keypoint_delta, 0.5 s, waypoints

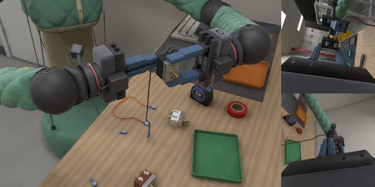R 22 341 527, 87 0 50, 1 -100 -1, 4. L 63 327 472, -87 0 -48, 0 100 -1, 44. Camera 643, 0 63 77, 100 0 0

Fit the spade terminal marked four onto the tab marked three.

R504500494500496500500504500 L500499500499491500499510500
